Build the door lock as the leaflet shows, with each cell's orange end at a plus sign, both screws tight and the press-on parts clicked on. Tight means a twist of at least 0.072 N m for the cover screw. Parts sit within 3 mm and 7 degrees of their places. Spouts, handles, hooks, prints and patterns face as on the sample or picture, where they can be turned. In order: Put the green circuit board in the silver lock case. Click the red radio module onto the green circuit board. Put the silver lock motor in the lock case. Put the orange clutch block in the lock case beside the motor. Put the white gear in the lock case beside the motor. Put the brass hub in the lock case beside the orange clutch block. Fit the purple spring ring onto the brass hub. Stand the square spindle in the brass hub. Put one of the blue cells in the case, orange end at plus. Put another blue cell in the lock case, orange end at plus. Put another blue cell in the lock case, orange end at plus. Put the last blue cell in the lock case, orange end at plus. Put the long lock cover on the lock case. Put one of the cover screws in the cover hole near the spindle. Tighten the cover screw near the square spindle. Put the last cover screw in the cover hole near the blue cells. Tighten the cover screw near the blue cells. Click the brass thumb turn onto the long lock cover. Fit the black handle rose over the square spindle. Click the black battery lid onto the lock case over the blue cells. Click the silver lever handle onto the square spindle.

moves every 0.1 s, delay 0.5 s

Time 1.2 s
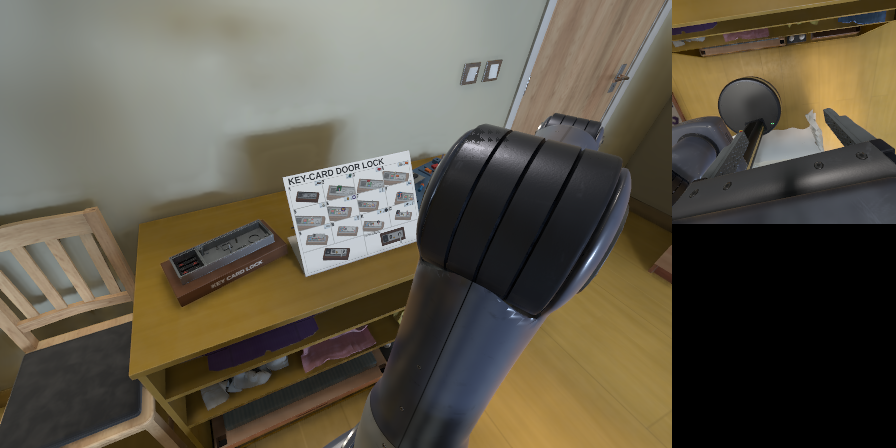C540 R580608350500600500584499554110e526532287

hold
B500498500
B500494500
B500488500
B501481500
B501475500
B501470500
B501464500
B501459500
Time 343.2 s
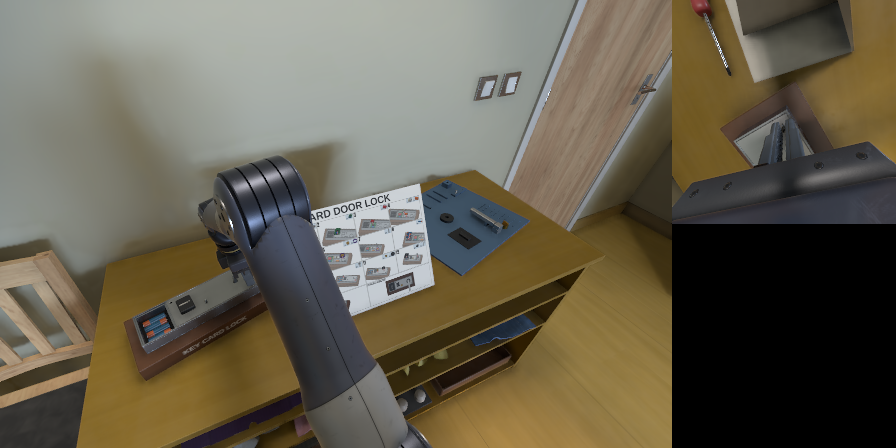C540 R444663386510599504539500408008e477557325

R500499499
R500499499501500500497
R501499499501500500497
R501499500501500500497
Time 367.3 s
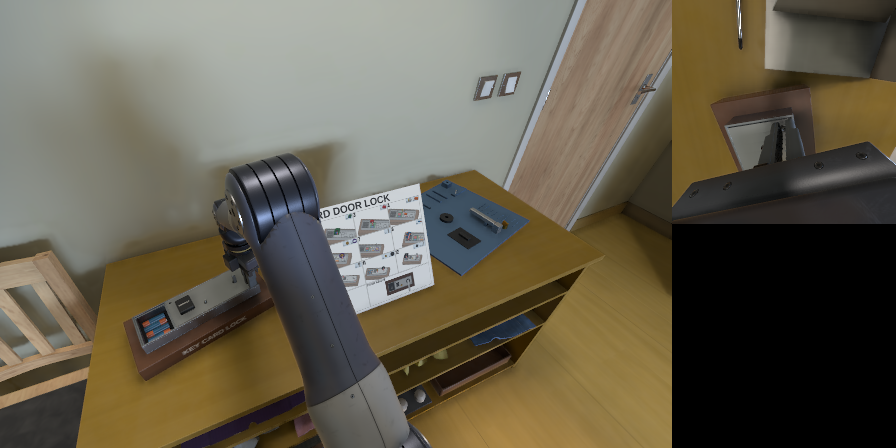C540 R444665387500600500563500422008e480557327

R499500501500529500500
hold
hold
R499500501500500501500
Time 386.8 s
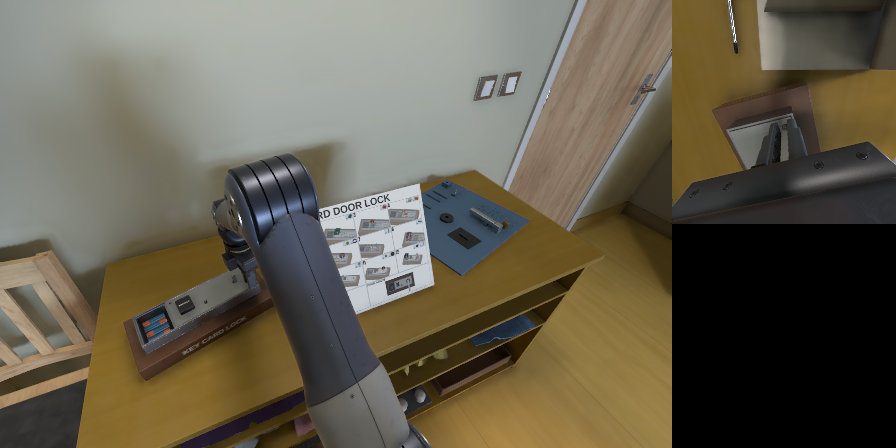C540 R444665387500600500563500422012e479557327

R500500501500503500500
hold
hold
hold
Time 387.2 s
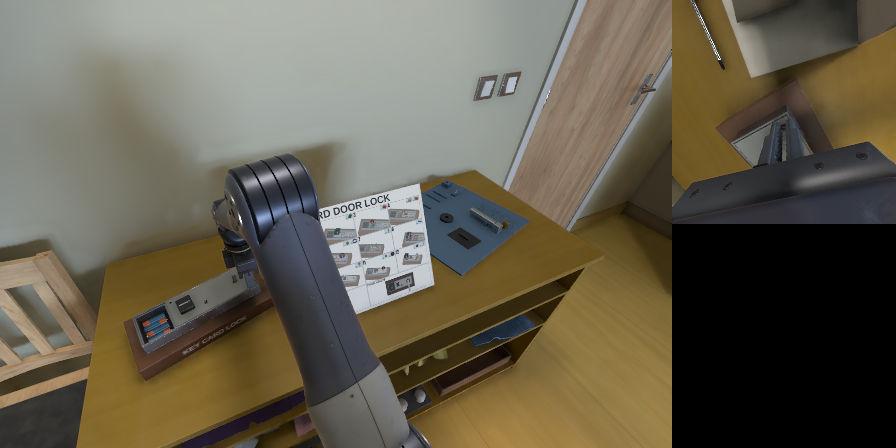C540 R444665386500600500532500405008e479557327

hold
hold
R501500500501522500500
R501500500501544500500
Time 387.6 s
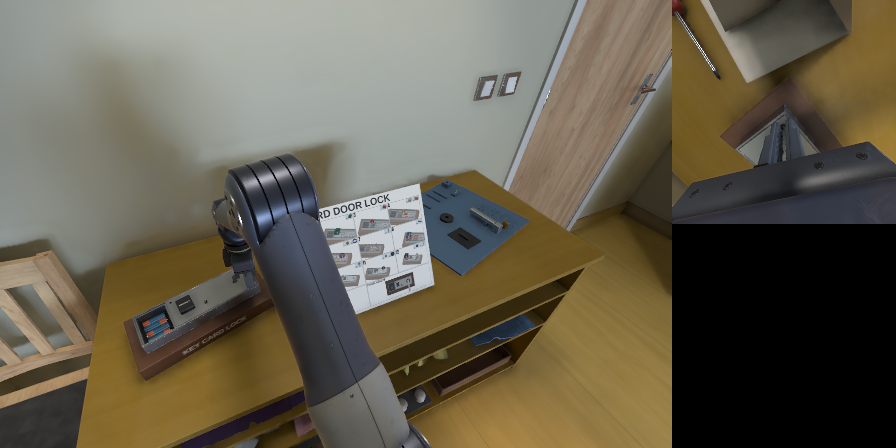C540 R444665386500600500526499404008e479558327

R500500500500552500500
R500500500500550500500
R501500500500531500500
R501500500500511500500
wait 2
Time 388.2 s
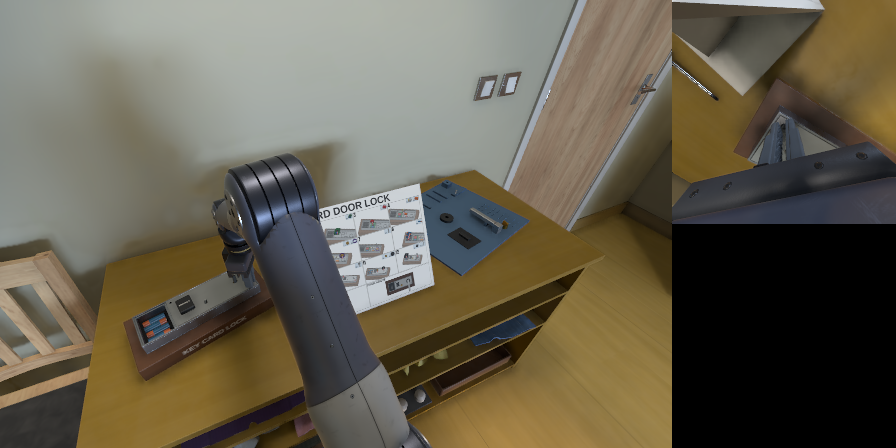C540 R444665386500600500485500401009e480557327

hold
hold
hold
R501500500500477500504
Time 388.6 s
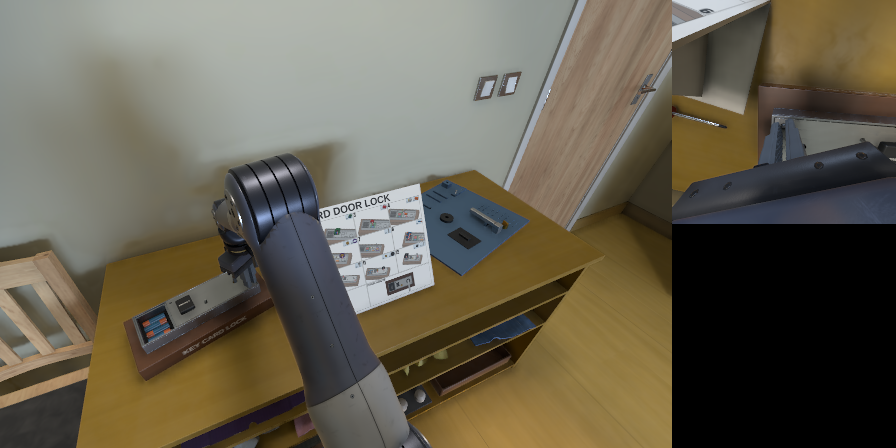C540 R444665386500600500449500414008e480557327

R501500500500455500500
R501500500500447500500
R501500500500446500500
R500500499499445501500
R500500499499449500500
R501500499500469500500
R500500499500488500500
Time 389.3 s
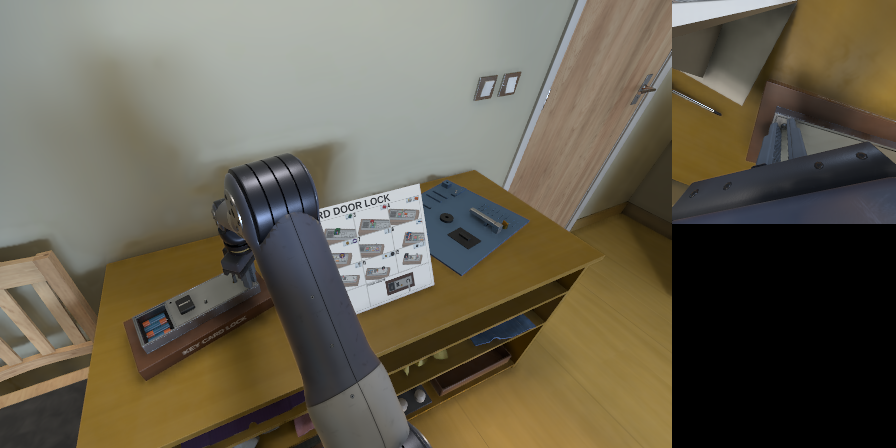C540 R444665387500600500489500401012e480557327

hold
hold
R500500499500512501496
R500500499500524501500
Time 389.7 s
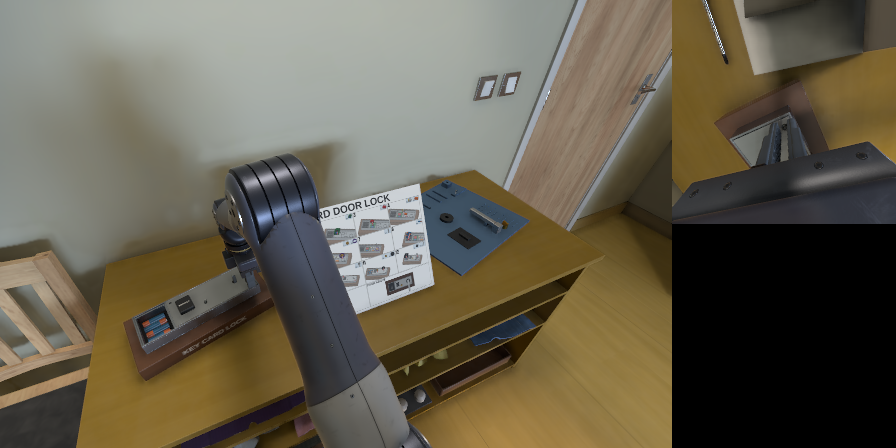C540 R444665387500600500560500420012e479557327

R500500501500528500497
R501500501500526500500
R501500501500516500500
R501500500500506500500
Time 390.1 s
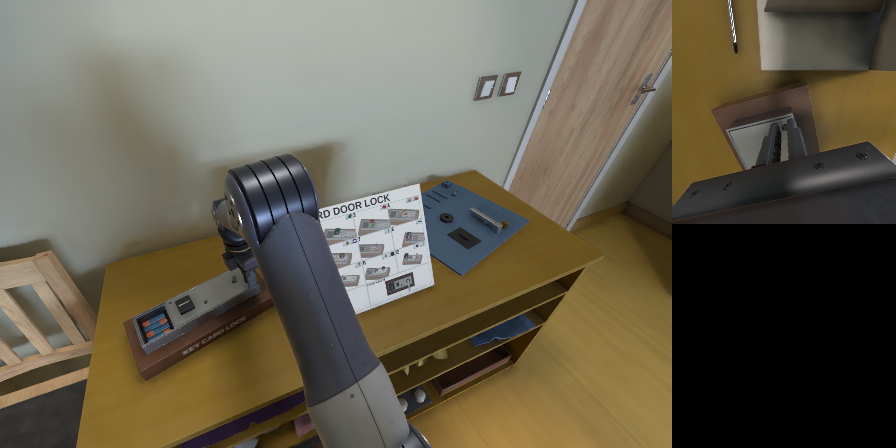C540 R444665387500600500564500423012e479557327

hold
hold
hold
hold
